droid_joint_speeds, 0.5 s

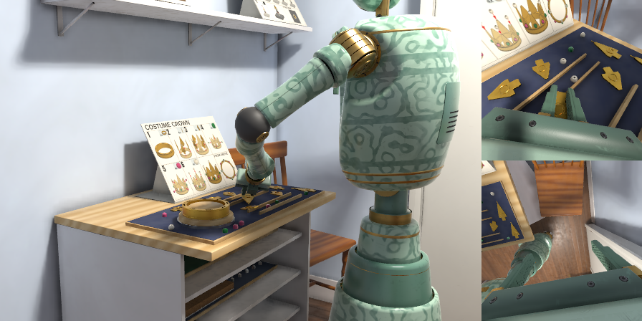R joints 50 86 -25 115 150 -140 83, 350 -448 370, 0 0 -100, 0 -100 0, 110. L joints 52 39 -96 96 1 -26 -118, 469 72 38, 56 -57 -61, -79 -60 -16, 19. Torso joints 370. Base. Camera -443 1532 438, 54 -83 -17, -84 -54 0

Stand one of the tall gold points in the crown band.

[-0.01, 0.01, 0.00, 0.00, 0.00, 0.01, -0.01, 0.00, 0.20, 0.00, -0.10, 0.23, 0.64, -0.47, 0.19, 1.00, 0.000, 0.000, 0.000, 0.000]
